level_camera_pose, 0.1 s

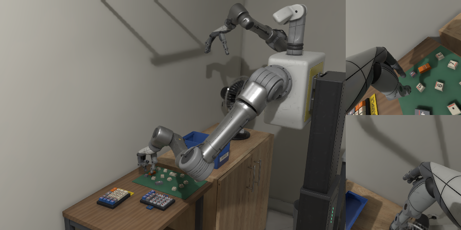R 236 265 1992, 0 100 0, -80 0 60, 104, tips 9 -10 133, 25 112 135, 7 113 135, -11 113 131. L -113 791 1635, 3 100 -1, 79 -3 -62, 12, tips 15 -31 134, 16 -70 136, 7 -47 80, -11 -44 71. Base. Camera 1647, 0 30 95, 100 -1 0
R559566748500600500420500560104t500500500i500500500m500500500r500500500 L472698659503600499579497438012t500500500i500500500m500500500r500500500 B500500500

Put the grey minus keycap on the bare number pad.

L471702666500600500589500455012i499500500
